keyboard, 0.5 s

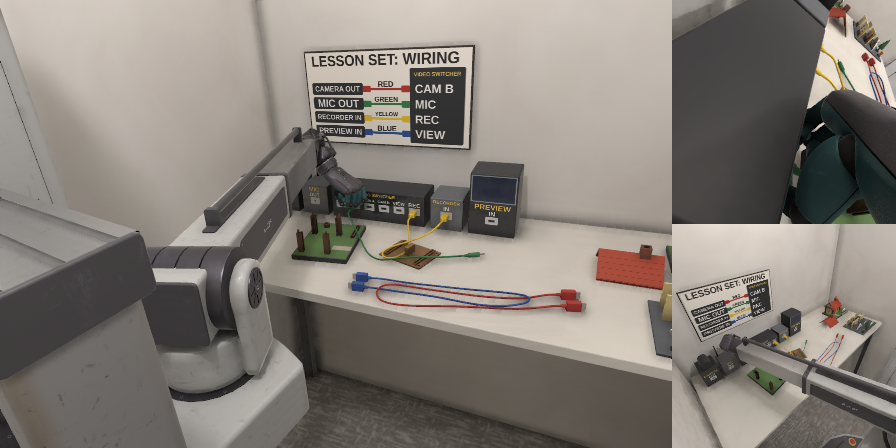R 4 557 1276, 2 100 2, 86 -1 -50, 0, tips 17 38 105, 19 56 104, 7 33 70, -8 28 64, -17 31 56. Base. Camera 596, -3 43 90, 100 8 0

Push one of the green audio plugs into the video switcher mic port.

> r4 w1 thumb -4 -20 14 index -3 17 11 ring -1 0 0 little -1 0 0
